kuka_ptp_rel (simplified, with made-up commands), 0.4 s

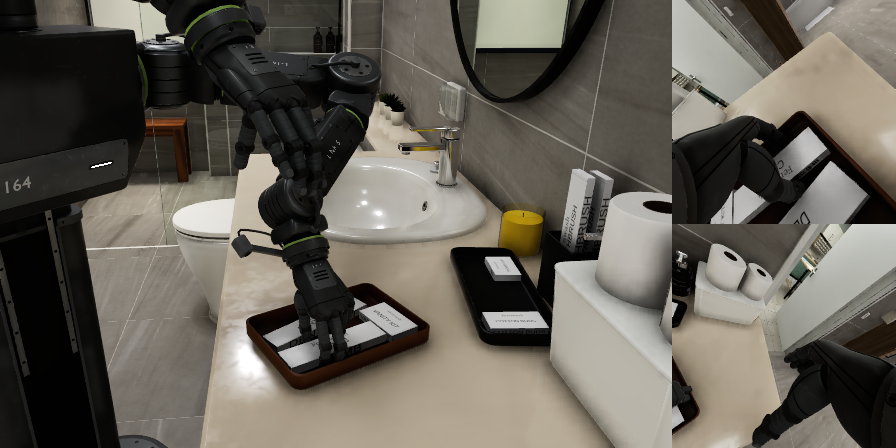R joints 134 14 -113 101 -87 67 -95, 506 22 1088, 0 0 -100, 100 0 0, 81, tips 13 -10 103, 18 89 104, 3 90 105, -11 90 102, -24 88 86. L joints 86 52 -114 124 33 -53 75, 460 136 803, 0 0 -100, -93 36 0, 45, tips 12 -10 105, 20 -69 105, 5 -68 105, -8 -34 49, -18 -34 44. Torso joints 661. Camera 877 -356 1249, -57 73 -38, 78 62 1

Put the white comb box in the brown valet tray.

R: PTP_REL {A1 0.03, A2 0.02, A3 0.00, A4 0.06, A5 0.00, A6 0.00, A7 0.04}
L: PTP_REL {A1 0.79, A2 0.33, A3 0.21, A4 0.62, A5 0.97, A6 -0.39, A7 -0.45}
L: GRIP(48.6)
L: SET_thumb({thumb_x -0.1, thumb_y -1.5, thumb_z 0.0})
L: SET_index({index_x 0.9, index_y -1.6, index_z 0.0})
L: SET_middle({middle_x 1.0, middle_y -1.1, middle_z -0.1})
L: SET_ring({ring_x 0.1, ring_y 0.2, ring_z 1.3})
L: SET_little({little_x -1.0, little_y -0.1, little_z 1.4})
